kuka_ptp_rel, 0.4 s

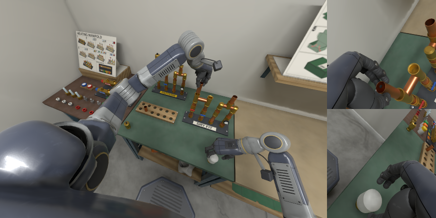R joints 68 38 -78 108 76 -98 -65, 348 -152 887, 0 0 -100, -13 99 0, 55, tips 15 12 125, 24 82 126, 7 82 125, -10 40 66, -22 39 60. L joints 15 78 -54 77 55 -86 19, 593 19 1093, 1 0 -100, -87 50 -1, 14, tips 14 -33 124, 24 -61 125, 6 -61 125, -10 -43 56, -22 -42 51. Torso joints 589. Base. Head 22 51. Camera 105 28 1445, 59 24 -77, 37 -93 0

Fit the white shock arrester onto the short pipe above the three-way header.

R: PTP_REL {A1 0.87, A2 -1.01, A3 -1.21, A4 -0.98, A5 -1.20, A6 0.66, A7 -1.59}
R: GRIP(55.3)
L: PTP_REL {A1 0.56, A2 -1.24, A3 -0.29, A4 1.31, A5 -0.86, A6 1.05, A7 0.37}
L: GRIP(0.4)
